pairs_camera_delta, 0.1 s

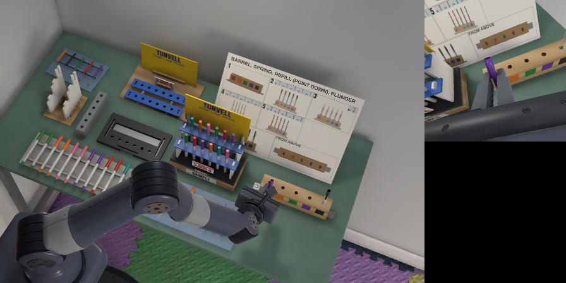R 159 136 1727, 38 -36 85, 88 43 -21, 9. Base. Camera 1689, 4 -51 -86

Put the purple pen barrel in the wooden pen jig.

position x=+59 y=+1 z=-15 rotation rx=+12.4 ry=+8.2 rz=-0.2 grip=-9 | base forward=+0 left=+0 turn_left=+0.0
